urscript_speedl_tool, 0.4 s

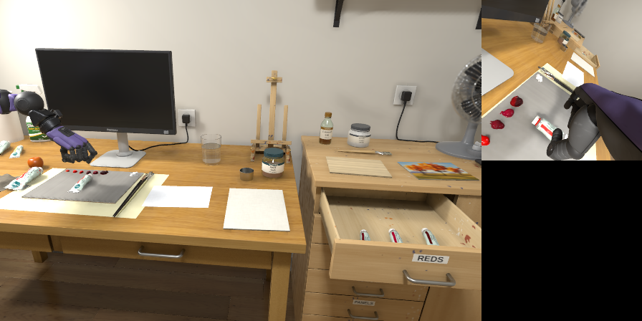R -530 401 955, 1 100 5, 99 0 -13, 22, tips 16 19 106, 17 77 105, 6 37 87, -9 31 78, -18 32 70. Base. Camera 545, 1 37 93, 100 -2 0

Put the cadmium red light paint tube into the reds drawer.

speedl(in_tool([-0.002, 0.000, 0.048, 0.00, 0.00, 0.00]), a=5)
rq_move(195)
set_thumb([0.000, 0.000, 0.000])
set_index([0.000, 0.000, 0.000])
set_middle([0.000, 0.000, 0.000])
set_ring([0.000, 0.000, 0.000])
set_little([0.000, 0.000, 0.000])
set_base([0.000, 0.000, 0.000])
